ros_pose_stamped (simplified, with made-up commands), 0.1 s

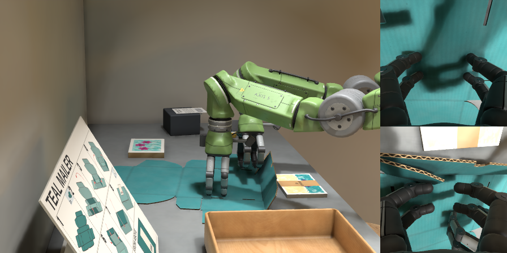R 478 -68 33, -10 36 -93, -26 89 37, 29, tips 19 -22 130, 18 23 130, -18 23 131, -18 -23 131. L 554 30 16, 1 0 -100, -13 99 0, 69, tips 19 43 145, 18 -43 145, -18 -44 145, -18 44 145. Base. Camera 353 1311 517, 20 -94 -26, -98 -21 2
right_pose: {position: {x: 0.4784, y: -0.0679, z: 0.0330}, orientation: {x: 0.137, y: -0.972, z: -0.188, w: 0.023}}
right_gripper: {position: 0.0286}
right_thumb: {thumb_x: 0.0191, thumb_y: -0.0220, thumb_z: 0.1302}
right_index: {index_x: 0.0184, index_y: 0.0226, index_z: 0.1303}
right_middle: {middle_x: -0.0184, middle_y: 0.0228, middle_z: 0.1307}
right_ring: {ring_x: -0.0184, ring_y: -0.0230, ring_z: 0.1308}
left_pose: {position: {x: 0.5540, y: 0.0295, z: 0.0161}, orientation: {x: -0.066, y: 0.998, z: -0.002, w: 0.007}}
left_gripper: {position: 0.0694}
left_thumb: {thumb_x: 0.0187, thumb_y: 0.0427, thumb_z: 0.1453}
left_index: {index_x: 0.0184, index_y: -0.0427, index_z: 0.1451}
left_middle: {middle_x: -0.0184, middle_y: -0.0439, middle_z: 0.1454}
left_ring: {ring_x: -0.0184, ring_y: 0.0438, ring_z: 0.1452}
base: {forward: 0.0000, left: 0.0000, turn_left: 0.000}

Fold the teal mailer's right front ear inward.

right_pose: {position: {x: 0.4808, y: -0.0674, z: 0.0315}, orientation: {x: 0.135, y: -0.972, z: -0.189, w: 0.024}}
right_gripper: {position: 0.0284}
right_thumb: {thumb_x: 0.0192, thumb_y: -0.0216, thumb_z: 0.1302}
right_index: {index_x: 0.0184, index_y: 0.0232, index_z: 0.1304}
right_middle: {middle_x: -0.0184, middle_y: 0.0229, middle_z: 0.1306}
right_ring: {ring_x: -0.0184, ring_y: -0.0236, ring_z: 0.1310}
left_pose: {position: {x: 0.5523, y: 0.0307, z: -0.0025}, orientation: {x: -0.067, y: 0.998, z: 0.000, w: 0.000}}
left_gripper: {position: 0.0733}
left_thumb: {thumb_x: 0.0182, thumb_y: 0.0423, thumb_z: 0.1454}
left_index: {index_x: 0.0184, index_y: -0.0464, index_z: 0.1471}
left_middle: {middle_x: -0.0184, middle_y: -0.0418, middle_z: 0.1454}
left_ring: {ring_x: -0.0184, ring_y: 0.0366, ring_z: 0.1466}
base: {forward: 0.0001, left: -0.0001, turn_left: 0.000}
